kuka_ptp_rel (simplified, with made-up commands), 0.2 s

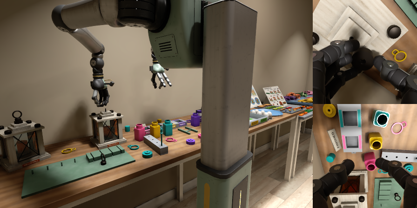R joints 114 40 -119 116 -71 11 -13, 478 -203 329, -1 0 -100, -100 7 1, 29, tips 0 -24 145, 23 102 129, 0 23 146, -23 101 131. L joints 95 23 -112 80 -72 8 88, 593 150 246, -1 0 -100, -51 86 1, 29, tips 0 21 144, 23 -16 145, 0 -25 147, -23 -16 145. Torso joints 927. Base. Camera -397 569 426, 74 -64 -18, -66 -75 -2

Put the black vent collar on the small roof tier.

R: PTP_REL {A1 0.04, A2 0.01, A3 0.04, A4 0.15, A5 -0.02, A6 -0.03, A7 0.14}
R: GRIP(29.8)
L: PTP_REL {A1 -0.48, A2 -2.72, A3 -0.18, A4 -3.81, A5 0.35, A6 0.67, A7 -1.82}
L: GRIP(13.8)
